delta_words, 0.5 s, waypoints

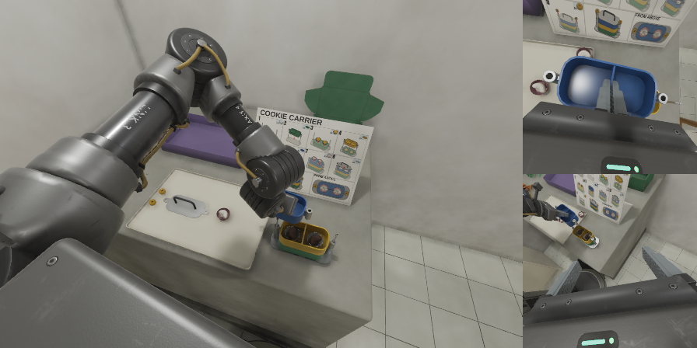R 446 283 132, -30 71 64, 90 0 43, 110. L 55 532 391, 25 82 52, 90 0 -44, 2. Base. Camera 709, 0 73 69, 100 0 0

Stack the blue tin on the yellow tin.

R left 1 L right 77 down 5 near 50 ccw 7 close 2 B500500500
